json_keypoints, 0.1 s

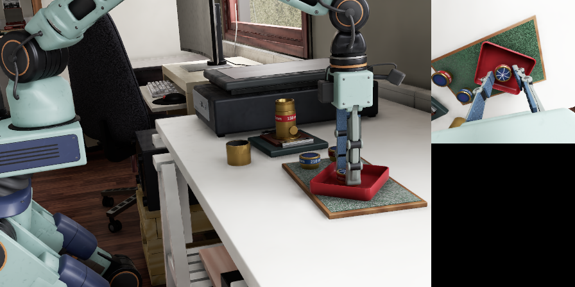R 547 -371 787, -1 1 -100, -27 -96 0, 51. Base. Camera 39 -1205 1110, 28 92 -26, 95 -31 -7
{"arm": {"points": [548.1, -371.7, 906.7, 556.5, -336.8, 786.8, 537.4, -405.1, 786.6]}, "base": [0.0, 0.0, 0.000]}

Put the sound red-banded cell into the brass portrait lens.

{"arm": {"points": [548.1, -371.8, 910.7, 557.3, -334.0, 790.9, 536.6, -407.9, 790.5]}, "base": [-0.1, 0.0, 0.000]}
